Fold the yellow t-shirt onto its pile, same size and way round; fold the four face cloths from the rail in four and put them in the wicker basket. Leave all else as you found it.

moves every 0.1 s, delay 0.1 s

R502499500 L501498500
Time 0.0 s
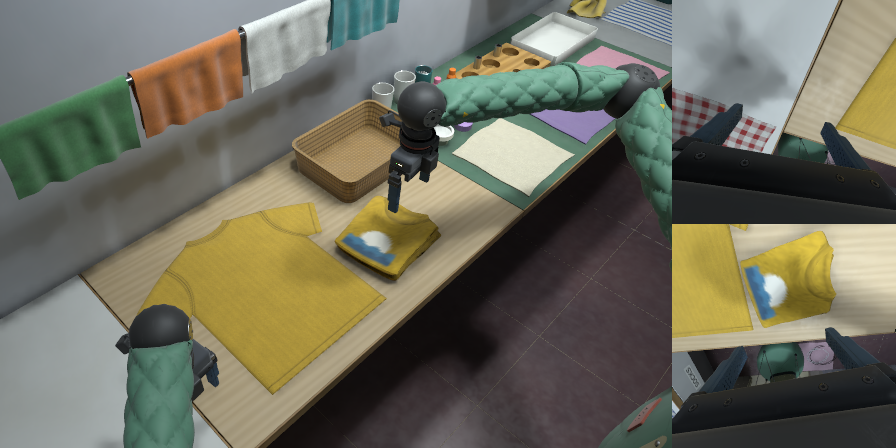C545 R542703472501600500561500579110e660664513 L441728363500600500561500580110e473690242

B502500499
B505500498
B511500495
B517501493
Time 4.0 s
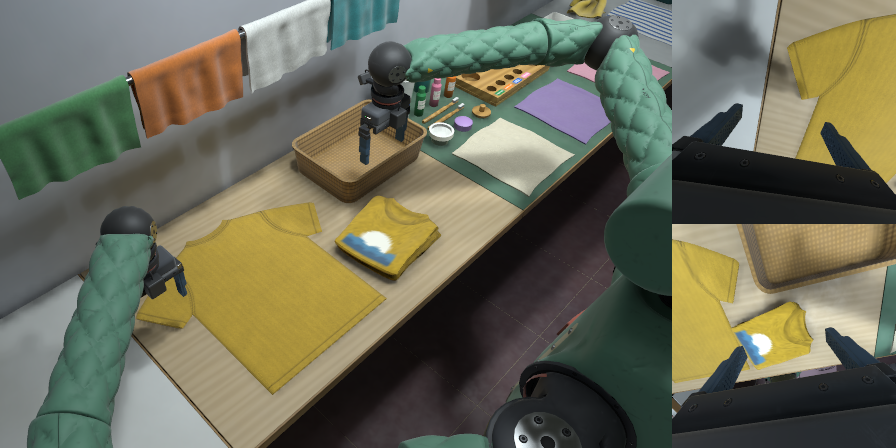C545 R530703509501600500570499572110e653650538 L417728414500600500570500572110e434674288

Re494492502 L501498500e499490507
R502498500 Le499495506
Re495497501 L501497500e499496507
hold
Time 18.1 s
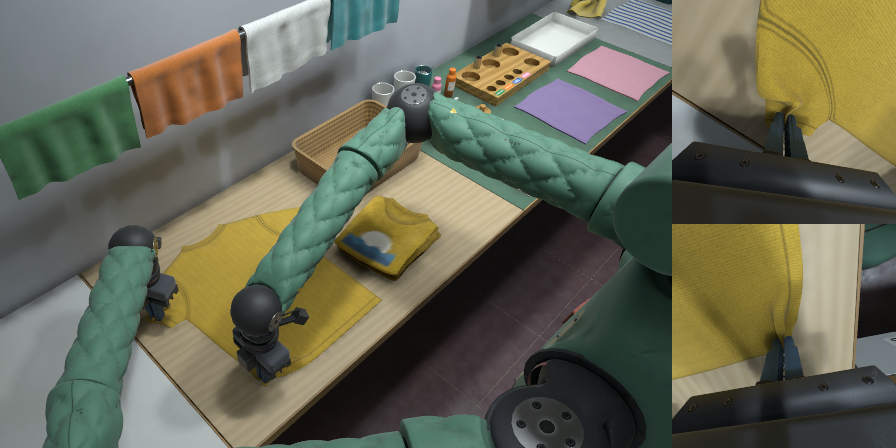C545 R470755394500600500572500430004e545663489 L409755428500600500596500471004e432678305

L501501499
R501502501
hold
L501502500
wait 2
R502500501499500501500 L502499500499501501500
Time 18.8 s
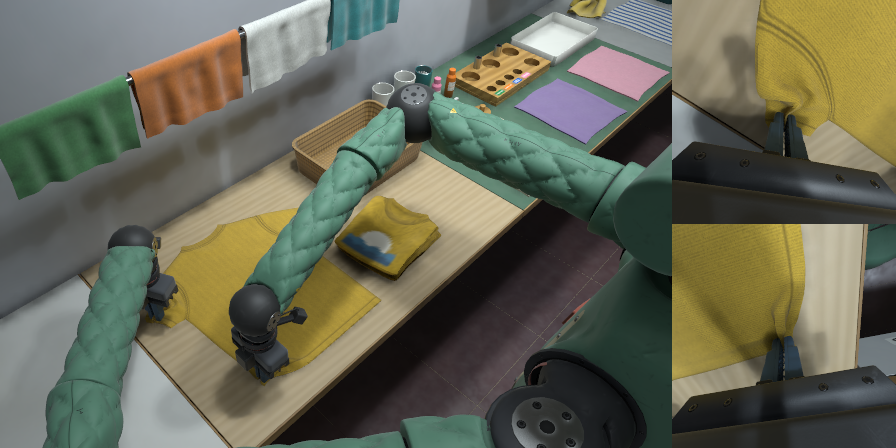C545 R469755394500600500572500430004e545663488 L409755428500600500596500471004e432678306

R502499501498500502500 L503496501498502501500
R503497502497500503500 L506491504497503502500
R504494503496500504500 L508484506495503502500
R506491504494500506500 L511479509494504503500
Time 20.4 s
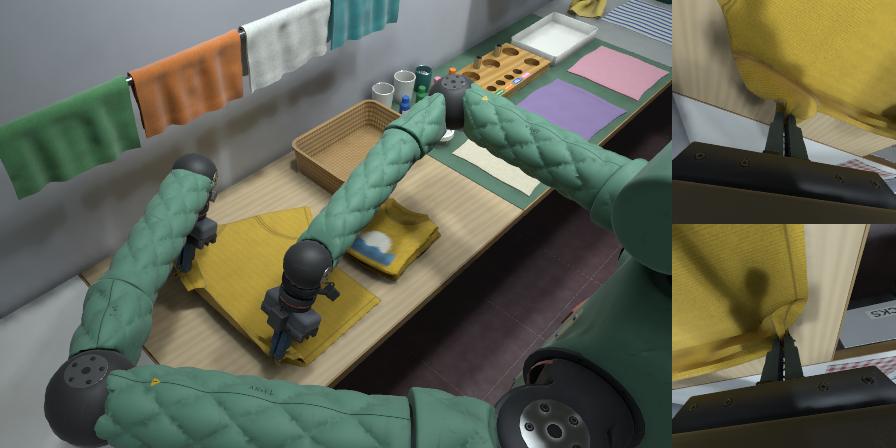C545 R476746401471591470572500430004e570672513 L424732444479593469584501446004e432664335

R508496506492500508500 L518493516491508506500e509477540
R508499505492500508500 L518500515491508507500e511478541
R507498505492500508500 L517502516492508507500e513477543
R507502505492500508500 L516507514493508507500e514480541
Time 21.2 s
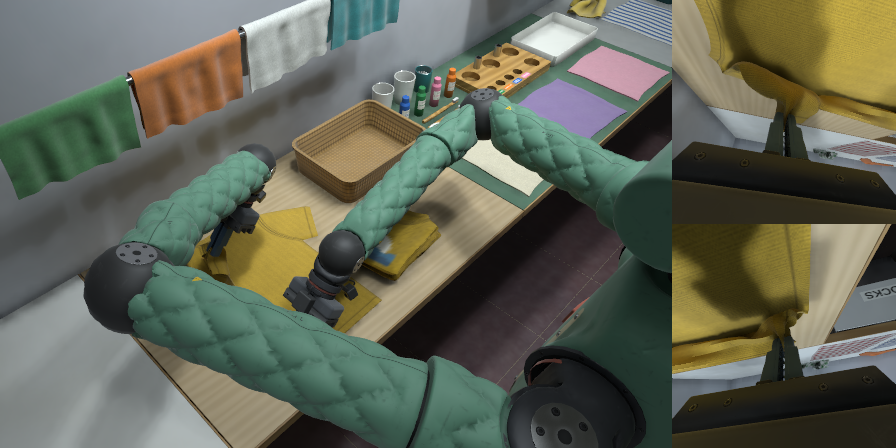C545 R481746405453573451572500430004e591688524 L437734456455577456570500429004e440646364

R507503505493500507500 L515514513494507507500e514511535
R507504504493500507500 L515514513495507507500e514512533
R507504503494500506500 L515514512496506506500e514512531
R506505504494500506500 L514516510496506506500
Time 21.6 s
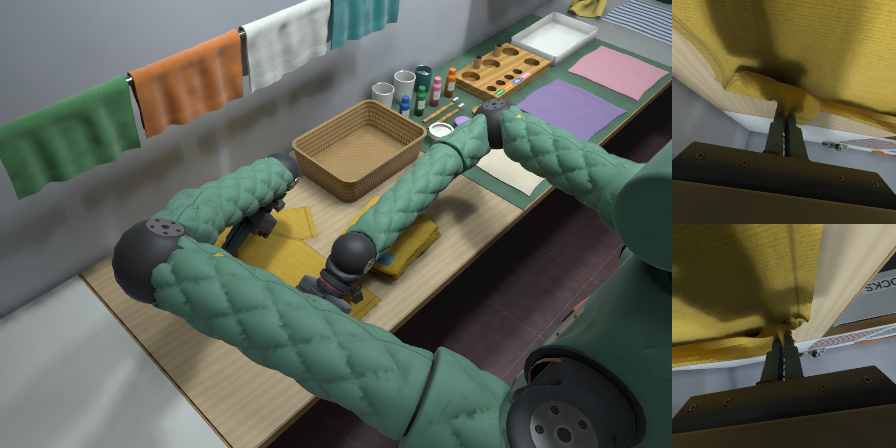C545 R483747407446563444572500430004e601696526 L443740462443568454563500422004e445648376

R506504504494500506500 L512516510496506506500
R505505503495500505500 L511516509496505505500
R504504502496500504500 L509514508497504505500
R503503501497500503500 L506509505498503503500
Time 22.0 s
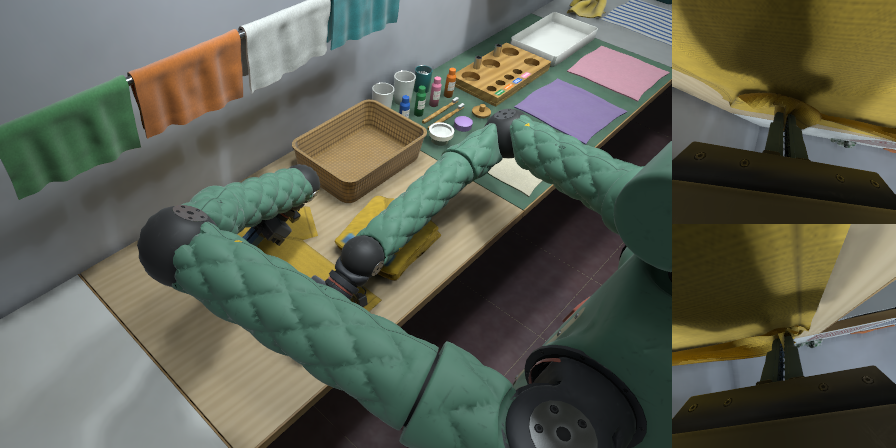C545 R485750409441554439572500430004e609703527 L448748467434560455556500417004e450651386

R502502499498500502500 L504506502499502502500
R501500498
hold
hold
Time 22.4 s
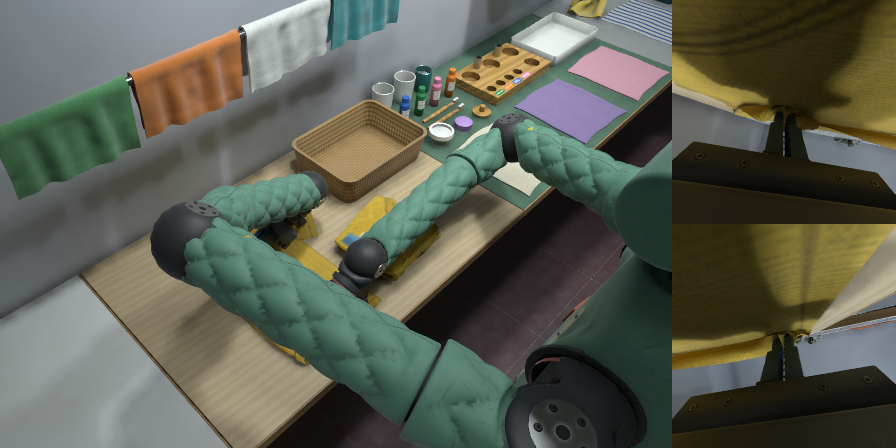C545 R486751410440550438572500430004e611706527 L450751468431557456554500416004e452653390

hold
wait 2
R500499496e494493500 L500500498
hold
R500500496
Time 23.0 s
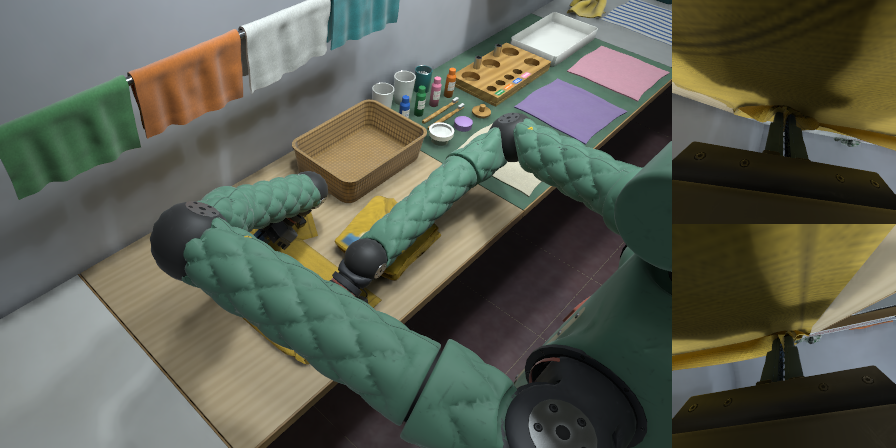C545 R486751410440550438572500430004e611706527 L450751468431557456554500416004e452653390

hold
R501499498
hold
L499497499
L498496498
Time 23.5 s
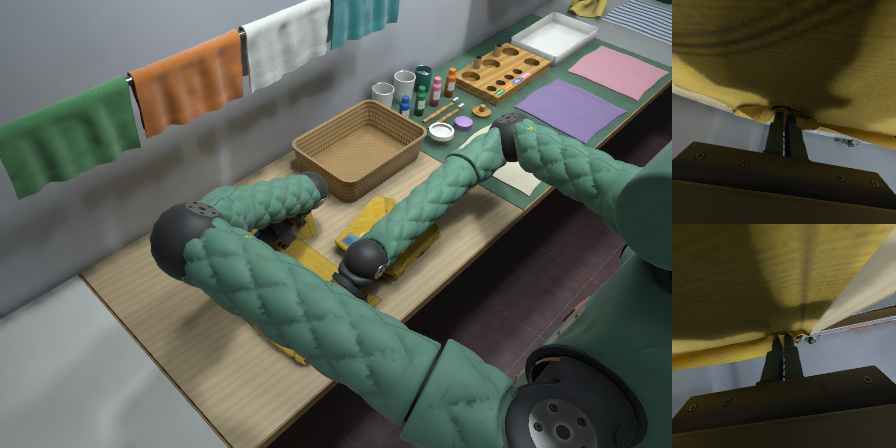C545 R486751410440550438572500430004e611706527 L450751468431557456554500416004e452653390

R500498497 L497494498500499500500
R499497497 L497492498499499501500
R499497497500499501500 L496491499499499501500
R499497498 L495492499499499501500
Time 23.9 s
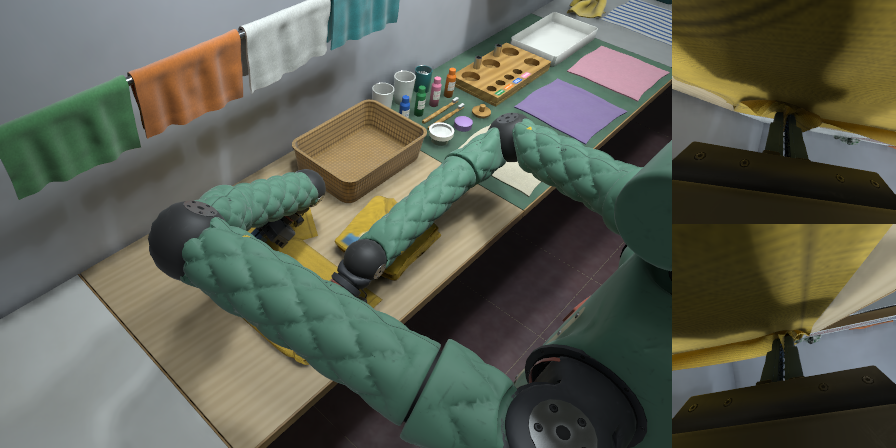C545 R485750409440550438572500430004e610706527 L448749468431556455555500416004e452652389

R500497497499500501500 L493493499499498501500
R499498497 L493495499499497502500
R499499497499500501500 L493498499499497503500
R499499497 L495502499498497504500
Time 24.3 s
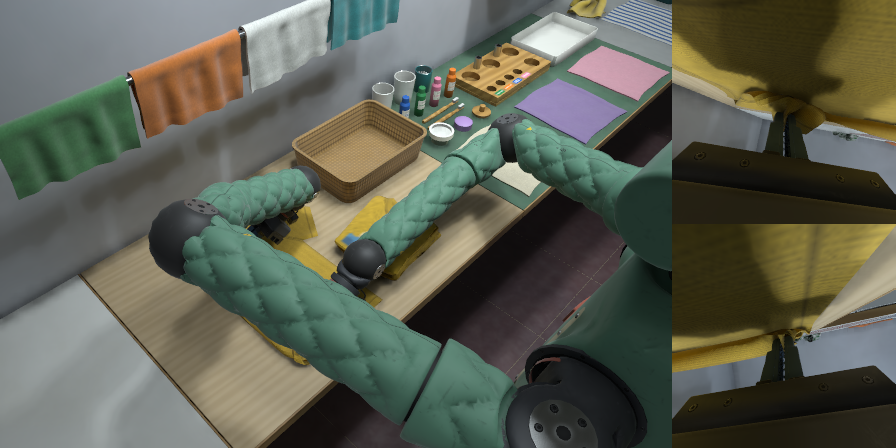C545 R485750409439548437572500430004e610706527 L445747468431554451558500418004e452652389

R500500497 L497504499498498503500
R501500497500500501511 L498503499498498502511
L499501499
hold
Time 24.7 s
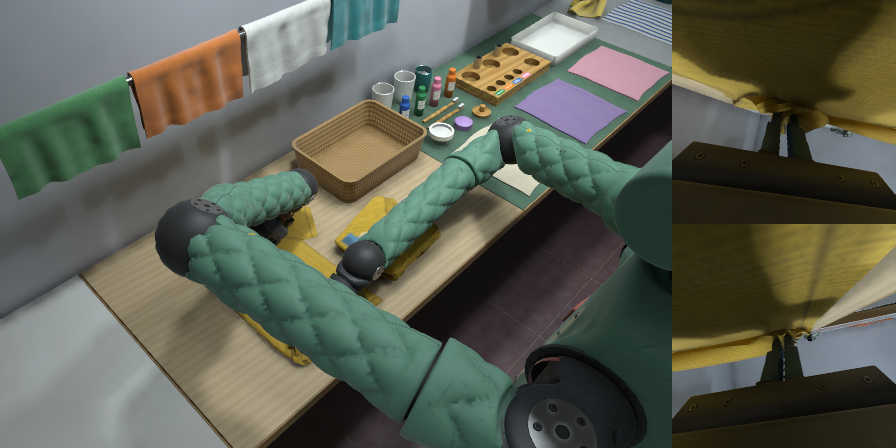C545 R484750408439547437572500431004e610707527 L444749468431550448560499420015e453654392

hold
hold
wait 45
R500499498500500500515 L500498499500500500515
hold
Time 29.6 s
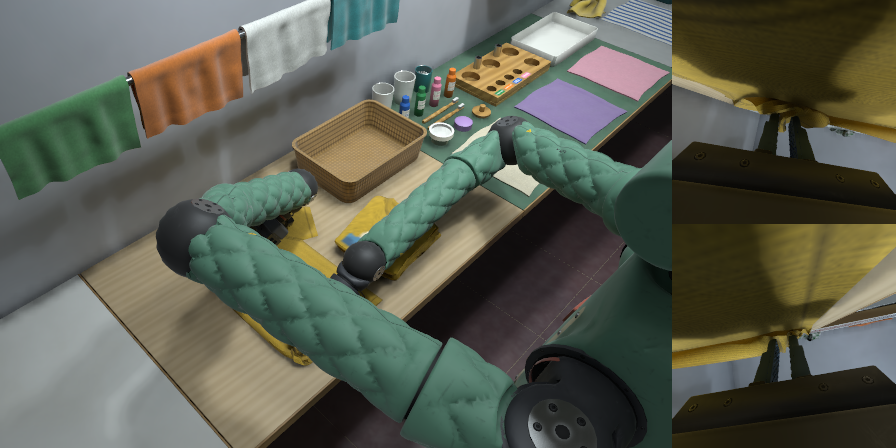C545 R485750408439547437572501431015e611707526 L444749468431550448560499420015e453654392

hold
L501499499
R501499498500500500514 L501499498500500500514
hold
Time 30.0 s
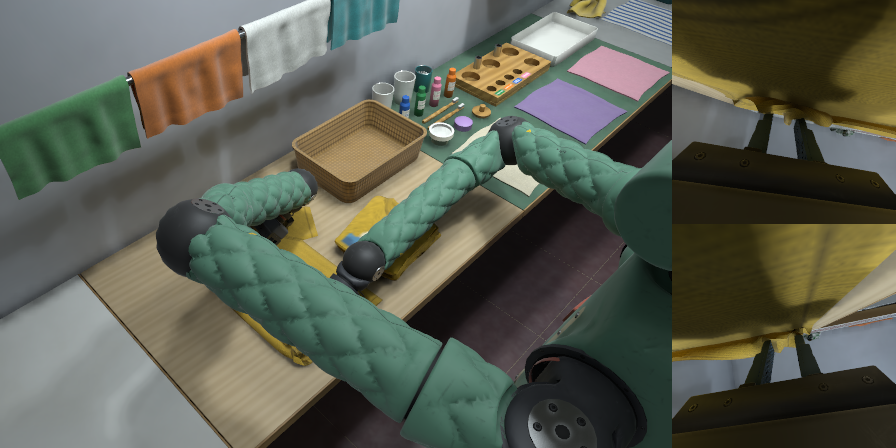C545 R484750408438547437572500431040e610707526 L444749468431550447560499420041e453654392

hold
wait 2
R502497500 L502497501
R504495502 L504494502
R507492505 L508491504e507500510
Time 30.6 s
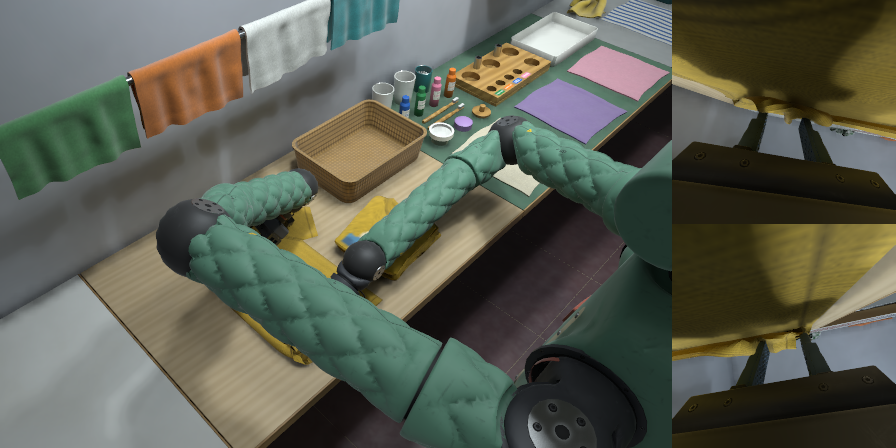C545 R485750409438547437572500430044e611707527 L444749468431550447560499420044e454654392

R509489506 L510488506
R511487508 L512486508
R512486509e508476509 L513486508e510495514
R511487508e508476508 L512487507e514489515
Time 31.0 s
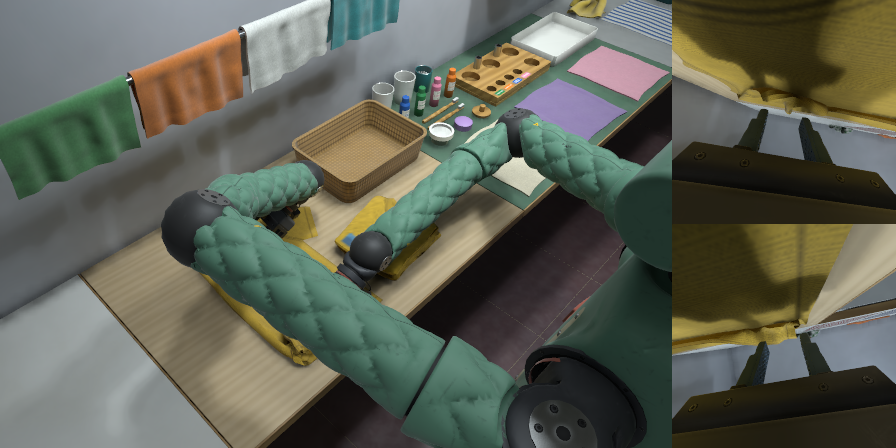C545 R488746413438547437572500430044e615704529 L448744471431550447560499420044e455652394

R509489507e506481507 L510488506e513488517
R506494503 L506492503e510495512
L503496501
hold
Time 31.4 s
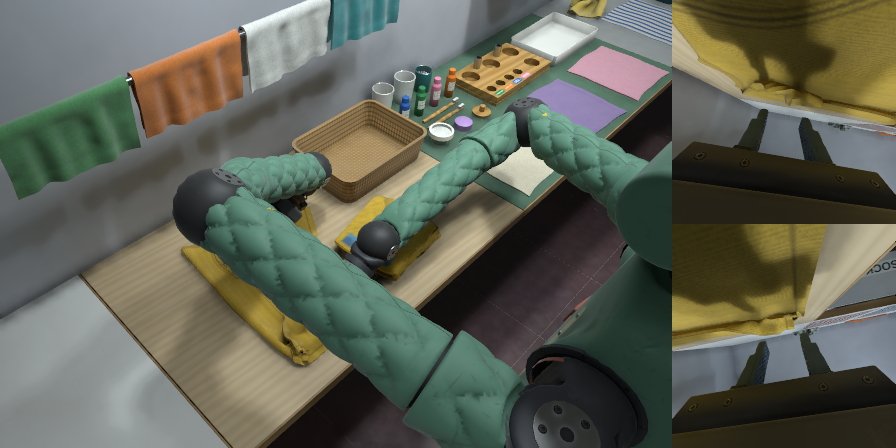C545 R491742416438547437572500430044e619698532 L452740474431550447560499420044e459645399

hold
R500498497501500499500 L499498497502500499500
R499497496503500497500 L498497496503499498500
R497495494506500494500 L495496493505499495500
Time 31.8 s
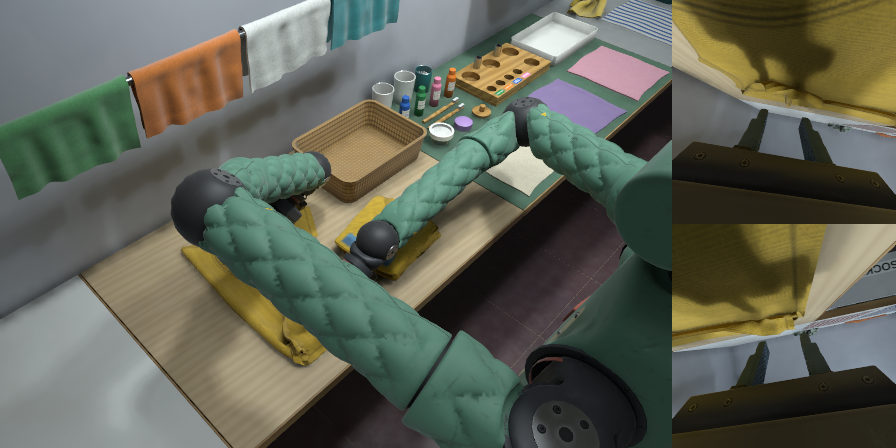C545 R491742416439548437572500430044e618697532 L452740473431551448560500420044e459645398

R494494492508500492497 L493497491507498492497
R492494491510500490500 L491497489509498489497
R492496490511500489500e464469494 L490498488510497488500
R492496490512500488500 L490498488510497488500
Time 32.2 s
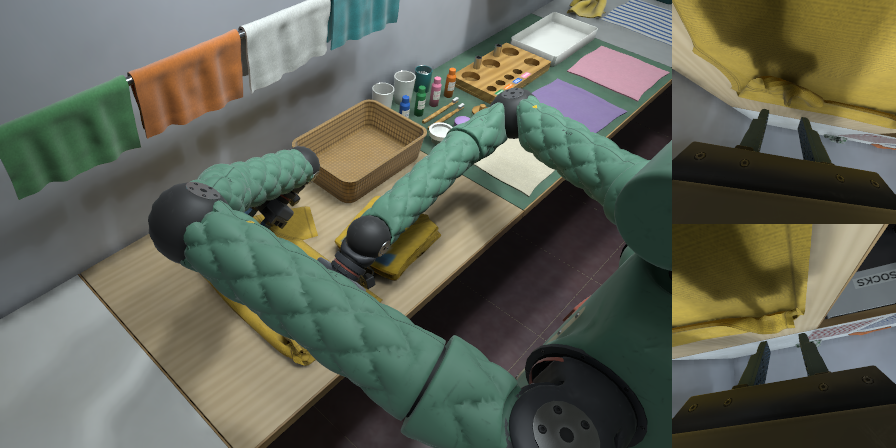C545 R488740413445562443572500430041e609691531 L448740470440564452562501422041e453644390

R492496490513500488496 L491499488510497488500
R492498490513500488500 L491500488510497488500
R492499491512500488500 L491500488511497488500
R492500490512500488500 L491500488511497488500e485510470
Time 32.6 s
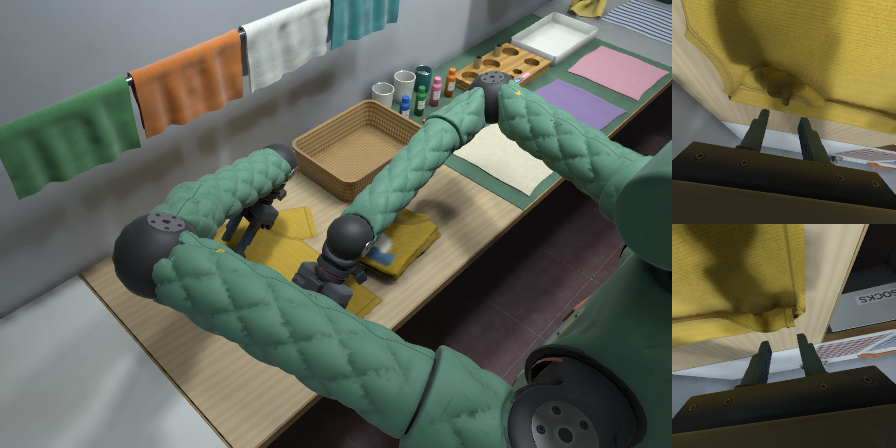C545 R485740409457579456572500430037e593677526 L444740466454579460566501425041e445645375

R491500491512500488497e459472479 L492500489511497488497e486510469
R492501490512500488500 L492501489511498488500e487513470
R492503491513500488500 L492503489511499488496
R492505491512500488500 L493505490512499488500
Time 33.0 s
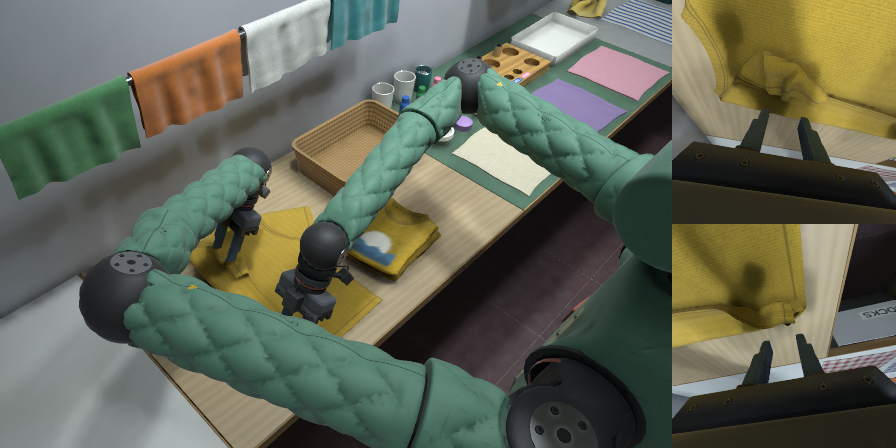C545 R481741406472591470572499430034e577665518 L440741461470591473569501427041e438647360

R492505491512500488500 L493506490512498488500
R492507491512500488500 L493507490512498488500
R492508491512500489496 L493507491511499488500
R493508492511500490500 L495507492510499489500
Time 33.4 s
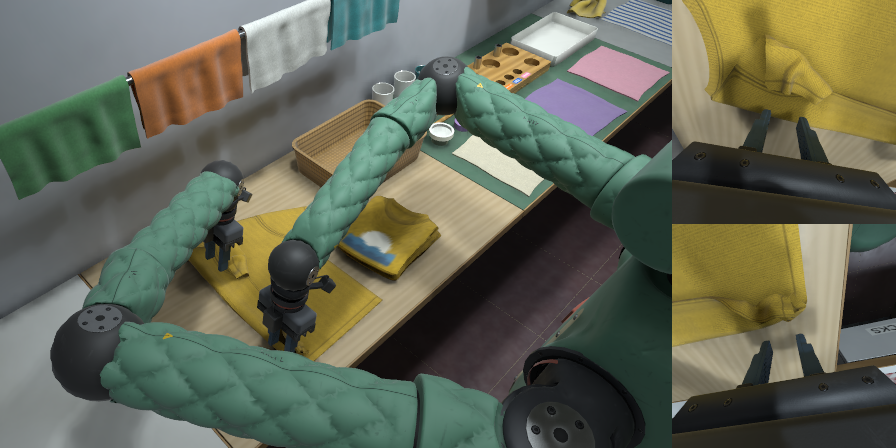C545 R477744402488598487572499430034e561658506 L437744457486598488570501429037e434654344

R494508493510500491500 L496506493509499490500e496516479
R496505496507500494500e480500479 L498504495507499493500
R499502497504500496500e487500486 L499502497504499496500
R500499499 L501500499502500499497
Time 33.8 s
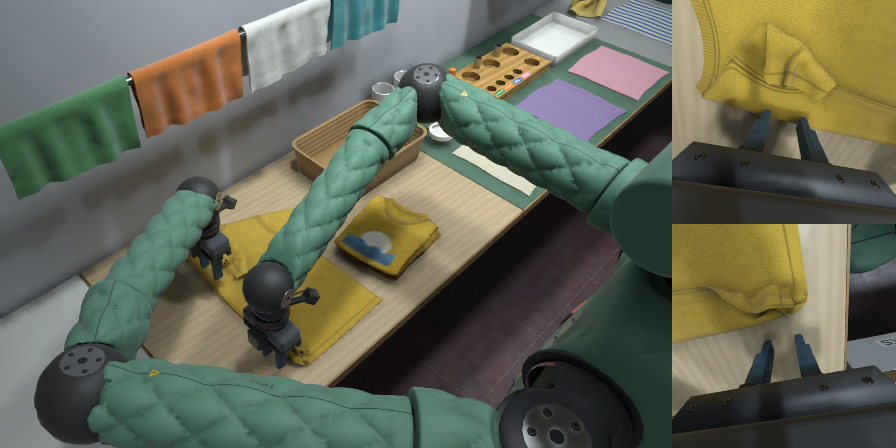C545 R474747400500600499572499430030e551655495 L435747454499600500571500430037e432658333

L502500499501500500497
L501497500
hold
hold
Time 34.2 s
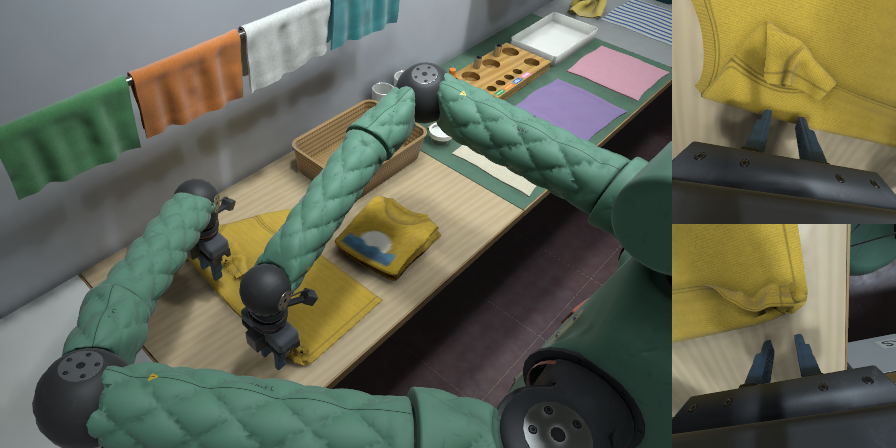C545 R474748399501600500572499430030e549654493 L435747454500600501572501430034e431659331

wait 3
R502498501 L502498501
R503498502
L502498501
hold
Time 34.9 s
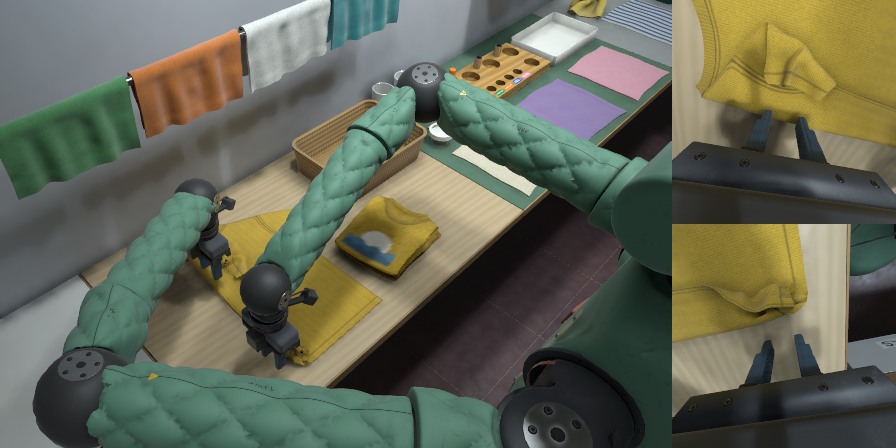C545 R474747400501600500572499430030e549654494 L435747454500600501572501430034e431659331

L502498500
hold
L502499500
R502500501 L502500501
R504501503500500500497 L503502502
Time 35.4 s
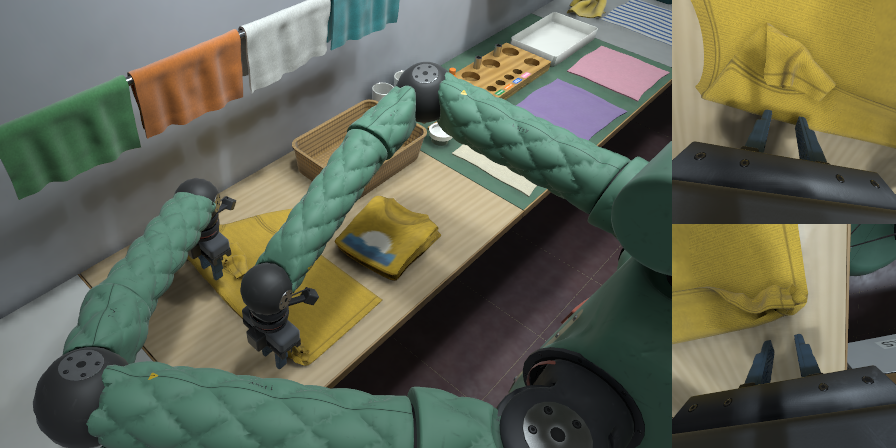C545 R474747400501600500572499430030e549654494 L435748454500600501572501430034e431659331

R506503504 L505505503499500500500
R508504506501500501500 L508508505499500500496
R509505507501500501497 L510508508
R510504508 L511506509
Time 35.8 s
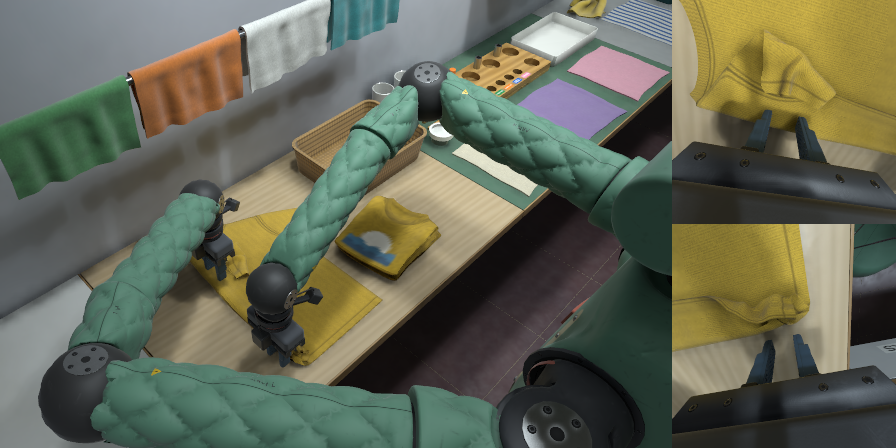C545 R477750402500600500572500430026e551654495 L437751456500600500572500430034e432660334

R511503508 L512503510
R510502508 L513501511
R510501507 L513499512
R509501507 L513499512
